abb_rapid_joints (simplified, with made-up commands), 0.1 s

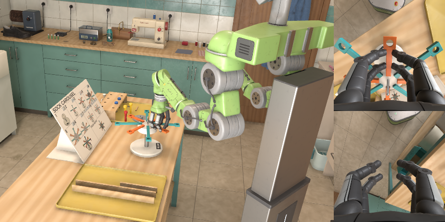R joints 16 -29 89 51 59 -146 -32, 448 -301 1053, 0 0 -100, 26 97 0, 34, tips 18 -25 146, 18 25 146, -18 25 146, -18 -24 147. L joints -11 -19 83 42 51 -135 -18, 487 118 1019, -1 -1 -100, -18 98 0, 7, tips 18 11 145, 18 -12 146, -18 -12 145, -18 11 145. Torso joints 837. Base. Camera -637 1083 1809, 67 -60 -43, -64 -76 7
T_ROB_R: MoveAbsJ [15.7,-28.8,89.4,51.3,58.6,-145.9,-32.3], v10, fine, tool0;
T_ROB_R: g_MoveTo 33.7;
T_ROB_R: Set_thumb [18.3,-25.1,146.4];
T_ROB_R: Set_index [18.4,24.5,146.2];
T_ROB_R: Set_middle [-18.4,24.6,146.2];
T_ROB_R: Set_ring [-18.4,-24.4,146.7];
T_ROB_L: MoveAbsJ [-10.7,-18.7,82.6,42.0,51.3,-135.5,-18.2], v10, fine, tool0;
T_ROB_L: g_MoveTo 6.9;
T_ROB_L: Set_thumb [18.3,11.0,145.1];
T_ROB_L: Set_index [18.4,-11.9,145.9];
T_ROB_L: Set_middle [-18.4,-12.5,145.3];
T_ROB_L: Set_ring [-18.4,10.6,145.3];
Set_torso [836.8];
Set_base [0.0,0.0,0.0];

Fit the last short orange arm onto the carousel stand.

T_ROB_R: MoveAbsJ [15.6,-28.8,89.4,51.2,58.5,-145.9,-32.3], v10, fine, tool0;
T_ROB_R: g_MoveTo 33.9;
T_ROB_R: Set_index [18.4,24.7,146.2];
T_ROB_R: Set_middle [-18.4,24.8,146.3];
T_ROB_R: Set_ring [-18.4,-24.7,146.8];
T_ROB_L: MoveAbsJ [-10.7,-18.7,81.7,42.4,50.6,-134.6,-18.8], v40, fine, tool0;
T_ROB_L: g_MoveTo 0.0;
T_ROB_L: Set_thumb [18.4,-17.1,128.0];
T_ROB_L: Set_index [18.4,30.9,114.1];
T_ROB_L: Set_middle [-18.4,28.9,116.1];
T_ROB_L: Set_ring [-18.4,-29.7,117.0];
Set_base [0.0,0.1,0.0];
